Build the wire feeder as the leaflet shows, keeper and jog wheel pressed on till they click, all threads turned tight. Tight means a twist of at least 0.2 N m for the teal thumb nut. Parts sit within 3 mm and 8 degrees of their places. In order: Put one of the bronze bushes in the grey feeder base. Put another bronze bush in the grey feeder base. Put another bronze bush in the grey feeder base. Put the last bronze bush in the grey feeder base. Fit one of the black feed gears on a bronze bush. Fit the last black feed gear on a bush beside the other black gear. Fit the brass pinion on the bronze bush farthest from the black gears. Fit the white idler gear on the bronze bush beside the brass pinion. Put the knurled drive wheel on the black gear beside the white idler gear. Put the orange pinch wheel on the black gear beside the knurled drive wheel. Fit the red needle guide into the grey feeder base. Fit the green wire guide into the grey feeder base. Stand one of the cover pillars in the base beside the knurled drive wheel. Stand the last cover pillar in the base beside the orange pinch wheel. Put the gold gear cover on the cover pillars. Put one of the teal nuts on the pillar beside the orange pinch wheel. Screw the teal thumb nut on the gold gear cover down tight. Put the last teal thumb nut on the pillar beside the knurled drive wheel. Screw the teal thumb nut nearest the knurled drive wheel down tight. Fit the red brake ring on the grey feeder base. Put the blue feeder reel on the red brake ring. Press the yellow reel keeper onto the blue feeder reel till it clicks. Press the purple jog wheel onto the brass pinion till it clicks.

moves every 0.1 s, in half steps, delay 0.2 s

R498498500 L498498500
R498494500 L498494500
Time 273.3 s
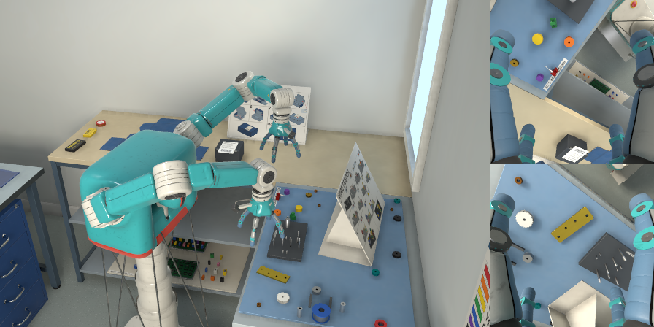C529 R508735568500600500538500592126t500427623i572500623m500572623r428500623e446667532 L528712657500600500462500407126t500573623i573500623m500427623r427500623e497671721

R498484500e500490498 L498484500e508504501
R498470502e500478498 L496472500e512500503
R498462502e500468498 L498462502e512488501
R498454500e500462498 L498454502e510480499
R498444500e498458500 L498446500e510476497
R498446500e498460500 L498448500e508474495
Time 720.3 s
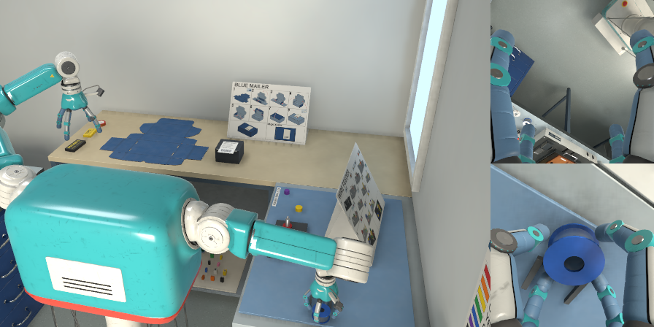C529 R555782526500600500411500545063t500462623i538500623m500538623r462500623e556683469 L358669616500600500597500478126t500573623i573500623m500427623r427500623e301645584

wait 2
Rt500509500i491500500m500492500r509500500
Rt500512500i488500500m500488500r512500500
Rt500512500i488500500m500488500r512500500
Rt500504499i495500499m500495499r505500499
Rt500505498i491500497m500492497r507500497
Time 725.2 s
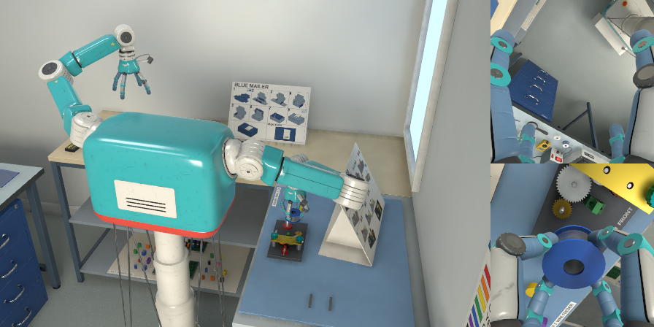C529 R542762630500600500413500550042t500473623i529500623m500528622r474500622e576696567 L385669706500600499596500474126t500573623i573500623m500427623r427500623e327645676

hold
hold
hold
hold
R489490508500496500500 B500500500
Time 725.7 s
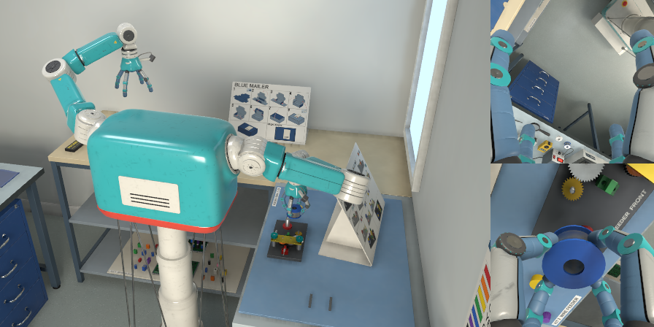C529 R542762633500600500413500549042t500473623i529500623m500528622r474500622e577696570 L385668707500600500597500474126t500573623i573500623m500427623r427500623e327645678

R476482513500490500500
R472486520500482500500
R474492525500478500500
R475494528500486500500
R476494526
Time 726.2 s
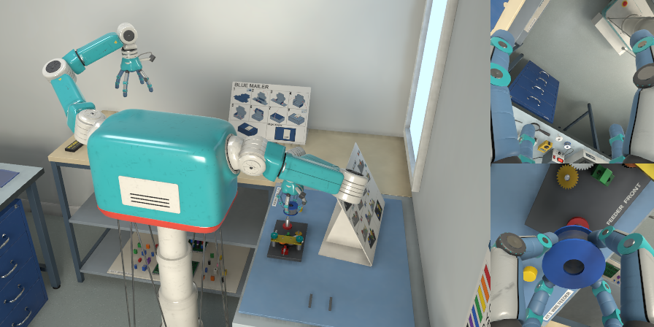C529 R538760637500600500408500540042t500473623i529500623m500528622r474500622e576700576 L385669708500600500597500474126t500573623i573500623m500427623r427500623e327645678

R484496514500498500500
R495496502
hold
hold
R503502495
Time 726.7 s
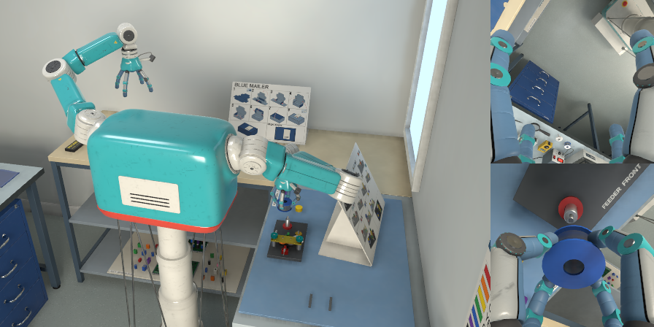C529 R534760641500600500407500536042t500473623i529500623m500528622r474500622e574703581 L385669708500600500597500474126t500573623i573500623m500427623r427500623e327645678

R505510489i485499494m501486495r512499496
R508516484
R509518482
R509520482
R508520484
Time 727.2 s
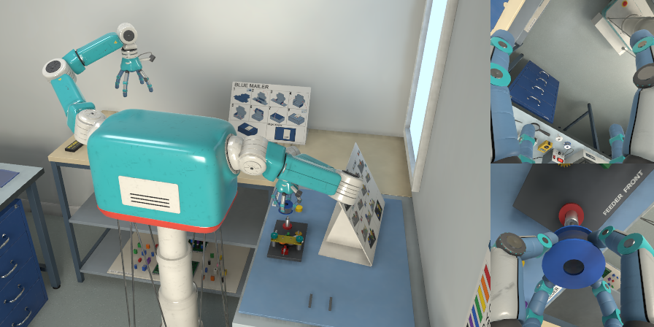C529 R535763639500600500407500536042t500473623i528500623m500528622r474500622e574703578 L385669708500600500597500474126t500573623i573500623m500427623r427500623e327645678

R505516489i485499494m501486495r512499496
R503510495i485499494m501486495r512499496
R499508497i485499494m501486495r512499496
R498506499m501486495r512499496
R500508500m501486495r512499496
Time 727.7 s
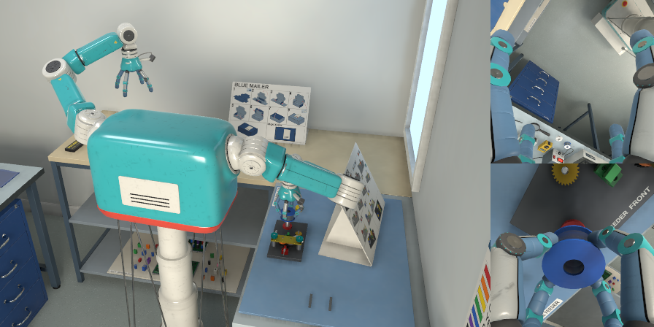C529 R537768636500600500407500536042t500473623i528500623m500528622r474500622e574704575 L385669708500600500597500474126t500573623i573500623m500427623r427500623e327645678

R501510498i485499495m501486495r512499496
R499514497i485499495m501486495r512499496
R499518497i485499495m501486495r512499496
R498520499i485499494m501486495r512499496
R498518499i485499494m501486495r512499496
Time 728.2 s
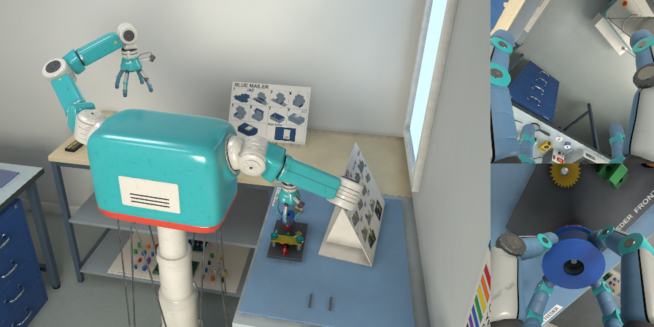C529 R537773636500600500407500536042t500473623i529500623m500528622r474500622e573706575 L385669708500600500597500474126t500573623i573500623m500427623r427500623e327645678

R499510497i485499494m501486495r512499496
R500506496i485499495m501486495r512499496
R501502498i485499495m502486495r512499496 L504496497
R499500497i485499495m502486495r512499496
Ri485499494m502486495r511499496
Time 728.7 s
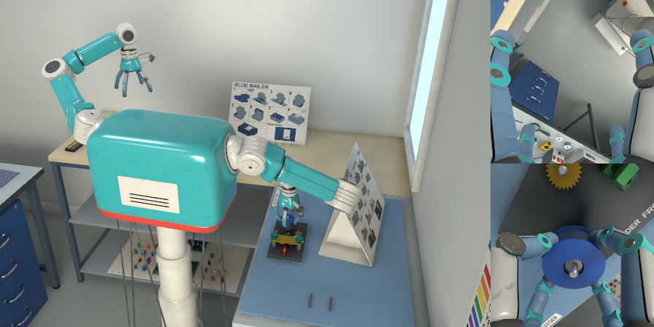C529 R537776637501600500407500536042t500473623i529500623m500528622r474500622e572708575 L384669708500600500597500474126t500573623i573500623m500427623r427500623e327645678

Ri485499494m502486495r511499496
R499500497t500507497i488499496m501489496r509499497
Rt500502499i496500499m500496499r503500499
Rt500499500i501500500m500501500r499500500
Rt500498500i502500500m500502500r498500500
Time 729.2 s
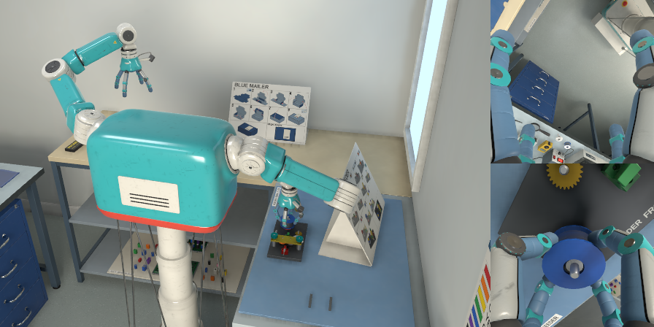C529 R537776637501600500407501536043t500473623i529500623m500528622r473500622e572708575 L384669708500600500597500474126t500573623i573500623m500427623r427500623e327645678

Rt500497500i503500500m500503500r497500500
R498500495t500496500i504500500m500504500r496500500
Rt500493500i506500500m500506500r492500500
hold
Ri503500500m500504500
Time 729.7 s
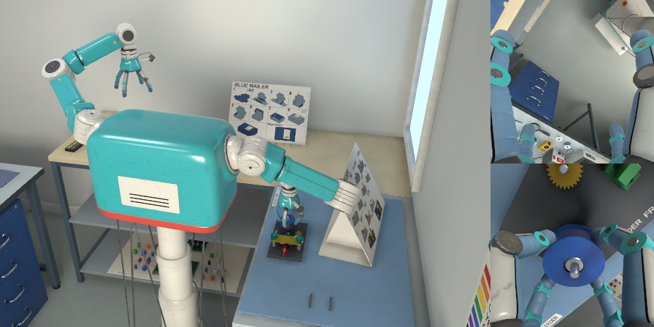C529 R537776637501600500407500536051t500468623i533500623m500532623r470500623e572708575 L384669708500600500597500474126t500573623i573500623m500427623r427500623e327645678

Rr497500500
hold
Rt500499500
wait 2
Re505490507
Re512474517
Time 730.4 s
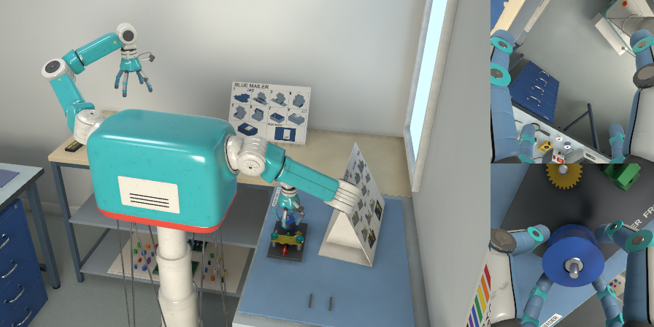C529 R537776637501600500407500536061t500463623i537500623m500537623r463500623e572708575 L384669708500600500597500474126t500573623i573500623m500427623r427500623e327645678

Re516464521
Re515462523
Re514464522
hold
hold
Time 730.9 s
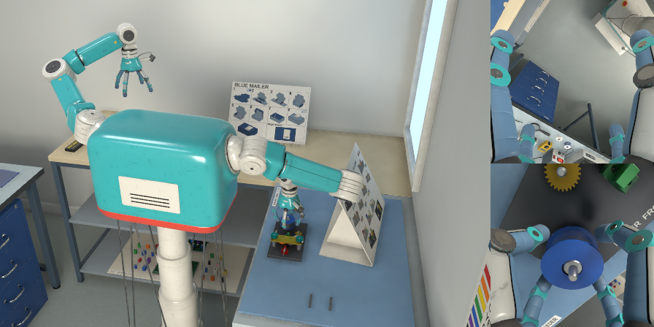C529 R537777637500600500407500536061t500463623i537500623m500537623r463500623e576699580 L385669708500600500597500474126t500573623i573500623m500427623r427500623e327645678

hold
hold
hold
hold
hold
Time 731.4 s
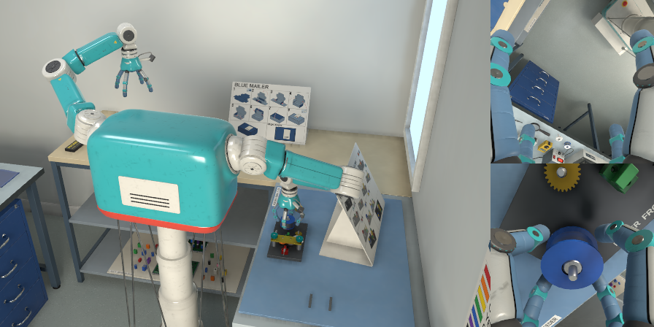C529 R537777636500600500407500536061t500463623i537500623m500537623r463500623e576699580 L385669708500600500597500474126t500573623i573500623m500427623r427500623e327645678

R501494498
R501484498
R500470500
R502450505
R507442517
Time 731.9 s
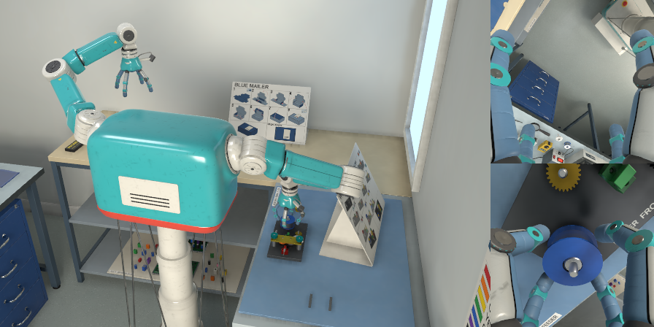C529 R537774636500600500407500536061t500463623i537500623m500537623r463500623e577697580 L385669708500600500597500474126t500573623i573500623m500427623r427500623e327645678

R522466546500496500500
R538498577
R543520590e487518558
R541528589e481524562
R538528581500502500500
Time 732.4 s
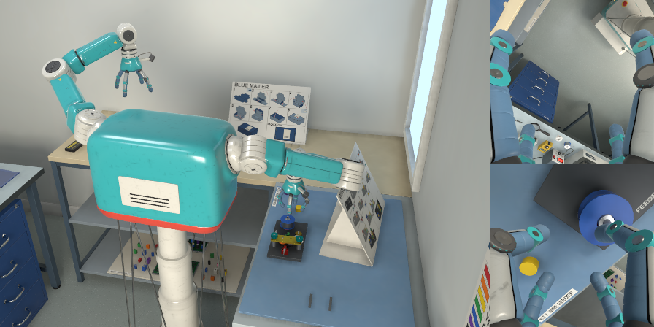C529 R545769654500600500406500534061t500463623i537500623m500537623r463500623e576696589 L385669708500600500597500474126t500573623i573500623m500427623r427500623e327645678

R532524567
R524518552501502498500
R516512539
R507506521
hold
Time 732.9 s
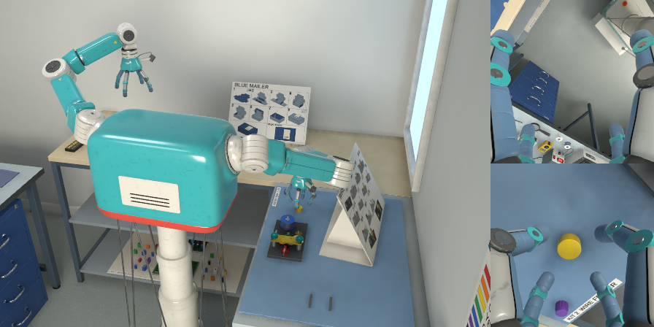C529 R552775669500600499407500536061t500463623i537500623m500537623r463500623e571701602 L385669708500600500597500474126t500573623i573500623m500427623r427500623e327644678

hold
hold
R499500497t500503500i496500500m500496500r503500500
R498502499t500511500i488500500m500489500r511500500
R496504498t500511500m500489500
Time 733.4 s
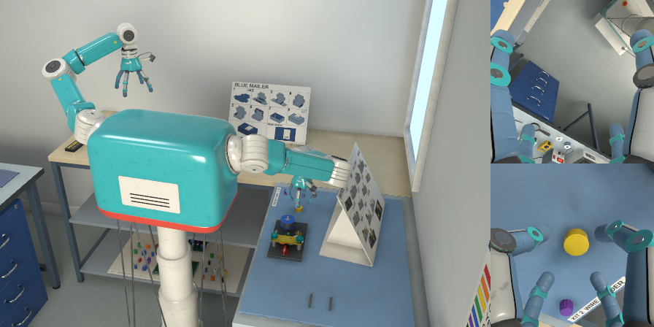C529 R552775670500600500407500536060t500463623i536500623m500536623r463500623e570702602 L385669708500600500597500474126t500573623i573500623m500427623r427500623e327644678

R496506498t500502499i496500499m500496499r504500499
R496514498t500506498i490500497m500490497r510500497
R496522498t500500501i499500500m500500501r500500501
R498524499t500505500i494500499m500495499r505500499
R499520497t500507498i490500497m500490497r509500497
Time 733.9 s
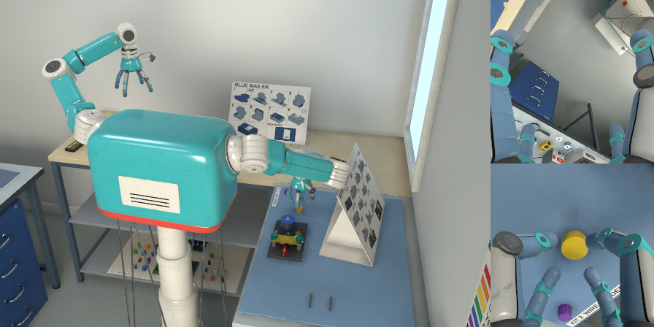C529 R551779670500600499407500536037t500474622i524500622m500524622r475500621e569704603 L385669708500600500597500474126t500573623i573500623m500427623r427500623e327644678

R499514497t500501500i500500501m500499500r501500500
R498508499t500503499i496500499m500495499r505500499
Rt500497502i507500503m500506503r495500503
Ri505500502m500505502
R501498498i506500502r495500502
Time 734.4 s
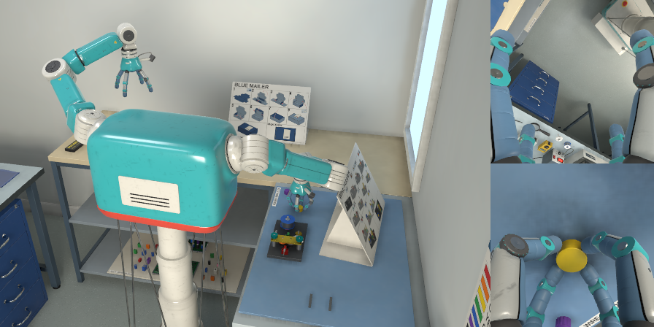C529 R551783670500600499407500536030t500478622i521500622m500521622r479500621e568706603 L385669708500600500597500474126t500573623i573500623m500427623r427500623e327644678

Ri502500500m500502500r498500500
Rt500504500i495500500m500496500r504500500
Rt500505500m500495500r505500500
Rt500505500
Rt500505500i494500500m500495500r505500500
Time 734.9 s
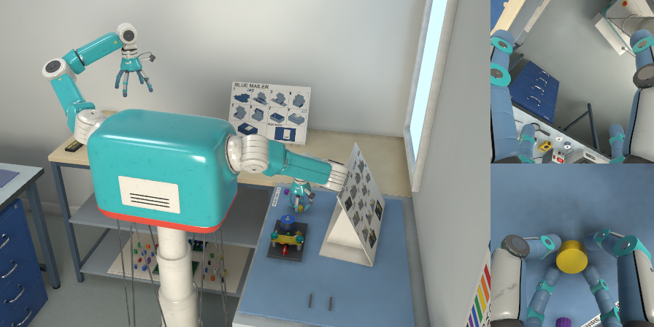C529 R551783670500600499407500536030t500479623i522500623m500522623r478500623e568706603 L385669708500600500597500474126t500573623i573500623m500427623r427500623e327644678

Rm500495500r505500500
Rt500503499i496500498m500496498r504500498
Rt500507497i490500495m500489495r510500495
Rt500511494i484500491m500484491r516500491
R501496498i484500492m500484492
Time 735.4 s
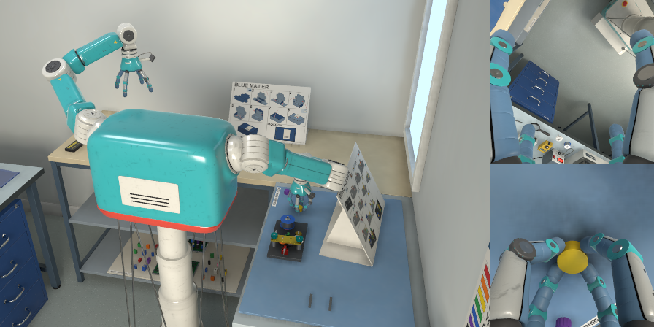C529 R551783670500600499407500536025t500482623i519500623m500520623r481500623e568706603 L385669708500600500597500474126t500573623i573500623m500427623r427500623e327644678

R501490498r515500493
R499480497
R495468488500498500500
R488460474500494500500
R479464452500488500500
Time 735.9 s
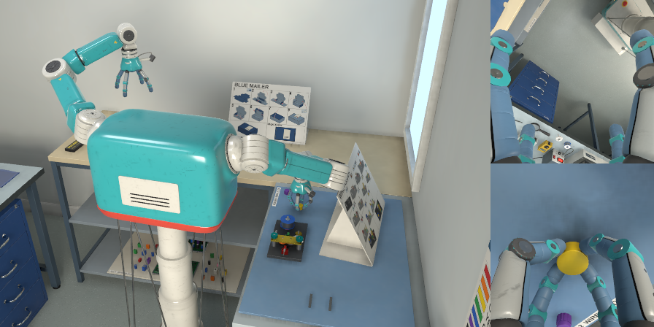C529 R551780669500600500406500535024t500482623i518500623m500519622r481500622e569704602 L385669708500600500597500474126t500573623i573500623m500427623r427500623e327644678

R470468430500486500500
R468466420499498502500
R472462424499514502500
R478460436500526500500
R482460447500530500500
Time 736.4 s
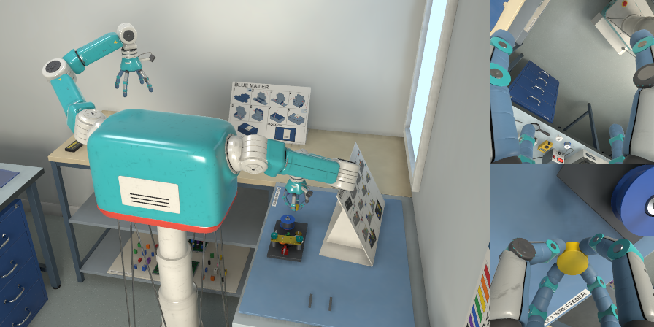C529 R544770652500600500406500533024t500482623i518500623m500519622r481500622e576697589 L385669708500600500597500474126t500573623i573500623m500427623r427500623e327644678

R477464447499514502500
R473472447499494502500
R478482458500486500500
R485488475500486500500
R491494487
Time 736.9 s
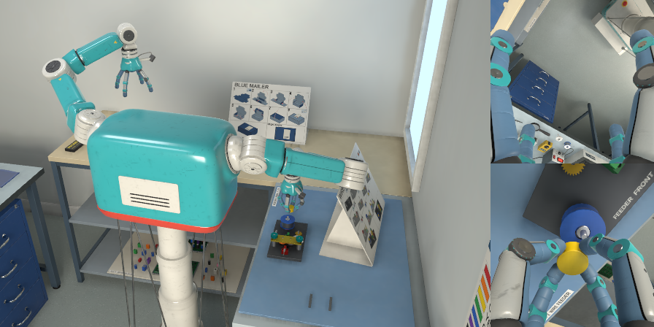C529 R538762638500600500408500539024t500482623i518500623m500519622r481500622e578691580 L385669708500600500597500474126t500573623i573500623m500427623r427500623e327644678

hold
hold
hold
R500510500t500518490i475500485m500475485r524500486
R500522500t500526482i464500473m500464473r535500474e497510505
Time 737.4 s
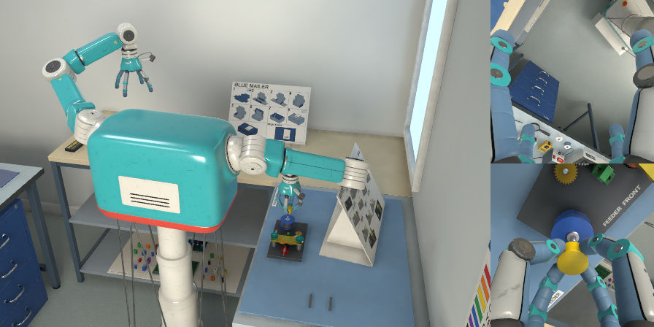C529 R537762636500600500407500536024t500482623i518500623m500519622r481500622e579690579 L385669708500600500597500474126t500573623i573500623m500427623r427500623e327644678

R499524497t500527480i463500470m500463470r537500471
R498518499t500527481m500463471
R499512497
R501508498
R500508500
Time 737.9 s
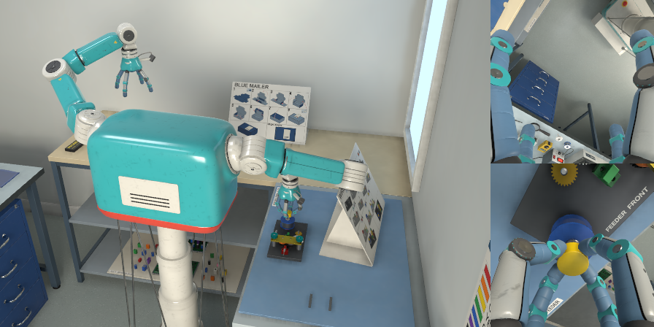C529 R537768636500600500407500536022t500483622i517500622m500519622r482500622e578693580 L385669708500600500597500474126t500573623i573500623m500427623r427500623e327645678

R500510500
R500508500
R500506500
R501504498
R501504498
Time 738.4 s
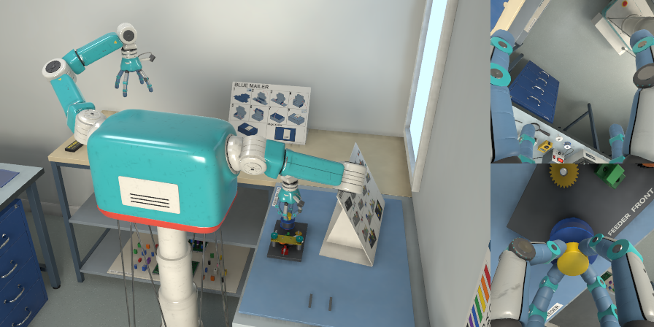C529 R537771636500600500407500536022t500483622i517500622m500519622r482500622e577695580 L385669708500600500597500474126t500573623i573500623m500427623r427500623e327645678

R500508500
R500512500
R501518498
R501524498
R501524498
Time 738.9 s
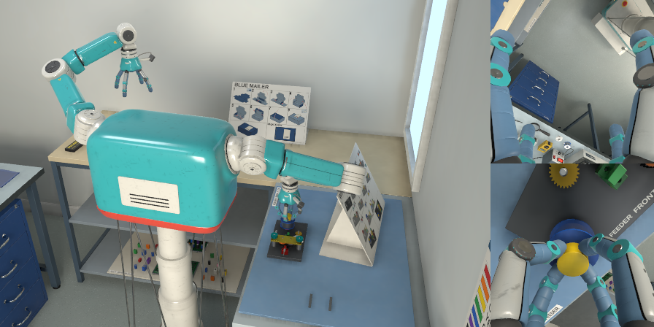C529 R537772636500600500407500536022t500483622i517500622m500519622r482500621e577696580 L384668707500600500597500474126t500573623i573500623m500427623r427500623e327645678

R501520498
R501514498
R501504498
R500498500
R500492500
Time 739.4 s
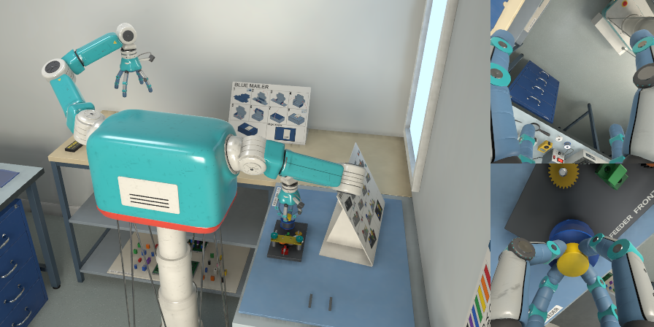C529 R537771636500600500407500536022t500483622i517500622m500519622r482500621e577696580 L385669708500600500597500474126t500573623i573500623m500427623r427500623e327645678

hold
R500492500
hold
hold
Rt500514492i479500488m500478488r521500488
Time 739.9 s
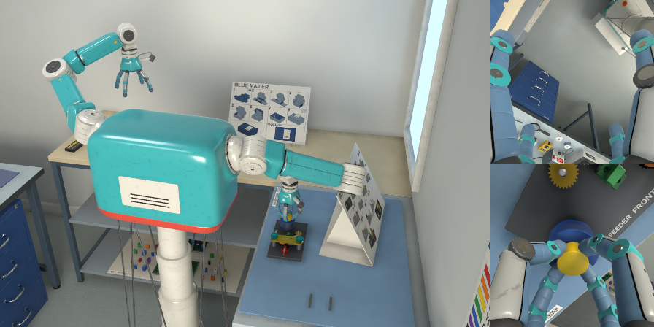C529 R537771636500600500407500536022t500483622i517500622m500519622r482500622e577695580 L385669708500600500597500474126t500573623i573500623m500427623r427500623e327645678

Rt500499500i499500500m500499500r501500500
Rt500499500i501500500m500501500r499500500
Rt500498500i502500500m500502500r498500500
Ri501500499m500502499r498500499
Rm500501499
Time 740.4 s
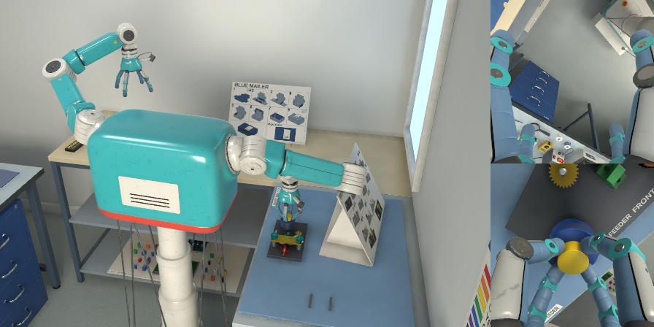C529 R537771637500600500407500536028t500480622i521500623m500522623r479500622e577695580 L385668708500600500597500474126t500573623i573500623m500427623r427500623e327645678

Rt500500499
hold
hold
hold
R501490498
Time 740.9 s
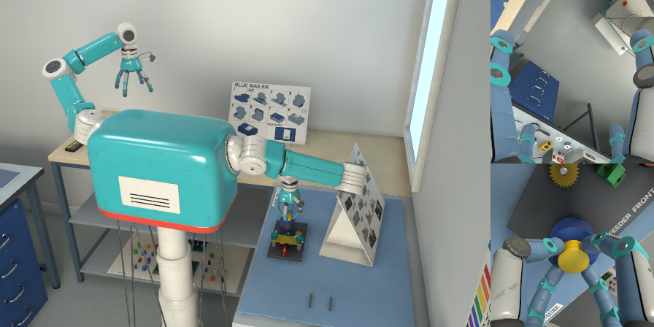C529 R537770637500600500407500536030t500480621i521500622m500523622r478500622e577695580 L385669708500600500597500474126t500573623i573500623m500427623r427500623e327645678

R501478498i499500499
R499470511500504500500
R499472535500512500500t500499501i501500501r500500501
R500480564500512500500t500497501i502500501m500500501r499500501
R504494589t500497501i503500501m500501501r498500501
R508506602e478524578
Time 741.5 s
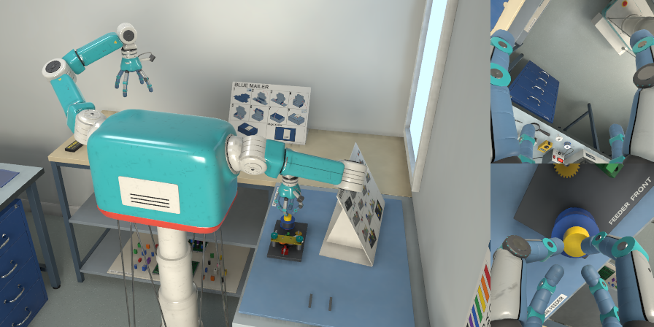C529 R537765642500600500409500541030t500479622i521500622m500523622r478500622e577695585 L385668708500600500597500474126t500573623i573500623m500427623r427500623e327645678

R512512604500492500500t500498501
R511512601501488498500
R511514601501488498500
R512518604501490498500
R512520604
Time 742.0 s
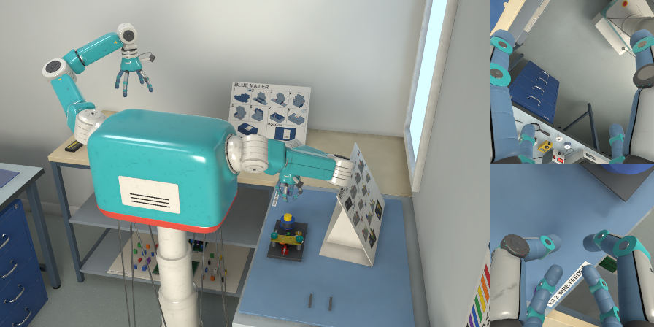C529 R539767670500600499407500537034t500476623i524500623m500523623r477500623e568701607 L385669708500600500597500474126t500573623i573500623m500427623r427500623e327645678

R509520596
R508518584
R507514568503502499500
R506510552
R505506531503502499500
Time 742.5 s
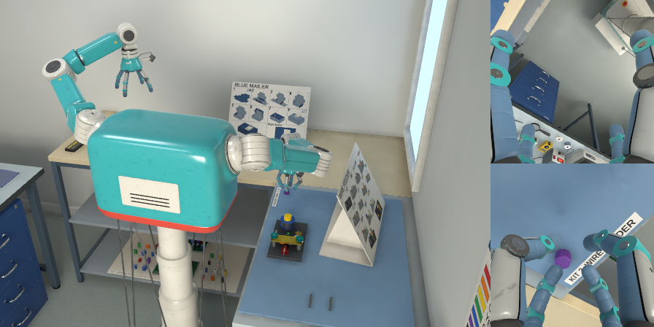C529 R542773696500600499406500534034t500476623i524500623m500523623r476500623e553704628 L385669708500600500597500474126t500573623i573500623m500427623r427500623e327645678

hold
hold
hold
R495506497t500503499i497500499m500497499r503500499
R490516497t500509497i489500496m500488496r511500496
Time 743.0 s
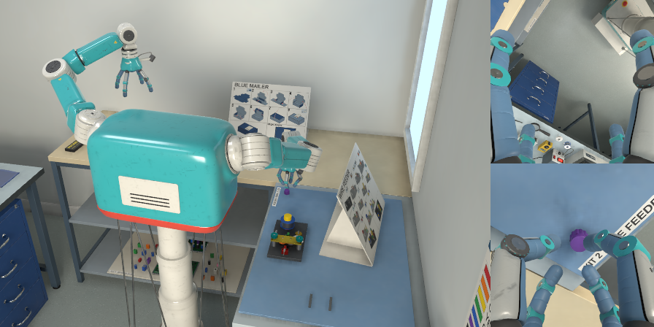C529 R542775702500600500406500535034t500476623i524500623m500523623r476500623e549704631 L385669708500600500597500474126t500573623i573500623m500427623r427500623e327645678

R491524496t500503499i496500499m500496499r504500499
R494528495t500508497i488500495m500488495r512500495
R497524496t500496502i505500503m500506503r495500503
R498516499i506500503m500506503r494500503
R500514500i509500504m500510504
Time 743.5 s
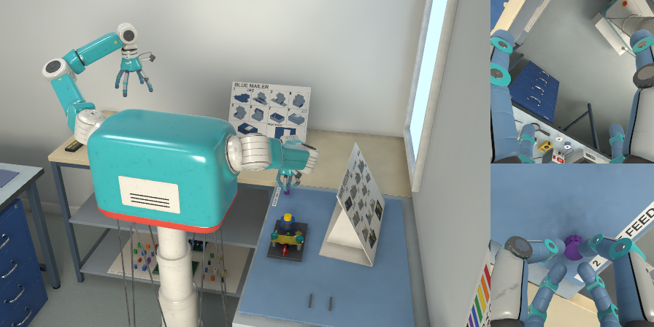C529 R541781701500600500406500535018t500483621i515500619m500514620r486500620e547706632 L385669708500600500597500474126t500573623i573500623m500427623r427500623e327645678

R501516498i510500505m500505502
Ri511500506m500502500
R499514497i513500507
Ri514500508
Ri516500508
R499512497t500499500i519500508m500501500r498500500
R499502497i519500507
